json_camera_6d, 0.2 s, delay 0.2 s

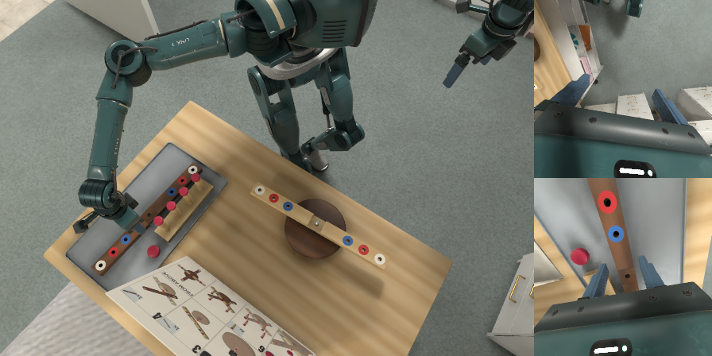R -363 121 946, 2 42 91, -77 -57 28, 54. L 470 -253 817, 2 40 91, 83 -52 21, 110. Base. Camera 965, -2 -40 -91
{"right": {"position": [-0.363, 0.121, 0.946], "rotation": [-0.635, 0.707, -0.311, -0.773, -0.571, 0.278], "gripper": 0.054}, "left": {"position": [0.470, -0.253, 0.817], "rotation": [-0.561, -0.753, 0.344, 0.828, -0.519, 0.214], "gripper": 0.110}, "base": [0.000, 0.000, 0.000]}

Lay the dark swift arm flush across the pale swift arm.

{"right": {"position": [-0.364, 0.131, 0.961], "rotation": [-0.627, 0.713, -0.314, -0.779, -0.565, 0.274], "gripper": 0.054}, "left": {"position": [0.470, -0.253, 0.817], "rotation": [-0.561, -0.753, 0.344, 0.827, -0.519, 0.214], "gripper": 0.110}, "base": [0.000, 0.000, 0.000]}
